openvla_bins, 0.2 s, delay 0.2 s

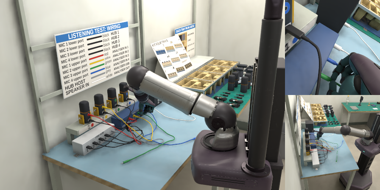R 4 121 1668, -15 92 37, 55 -24 80, 0, tips 17 39 106, 19 52 107, 7 45 63, -10 42 56, -22 41 51. Base. Camera 729, -4 -93 -35

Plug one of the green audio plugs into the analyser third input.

129 128 128 128 128 128 0 127 120 133 126 136 134 128 127 130 128 127 131 128 127 130 128 128 128
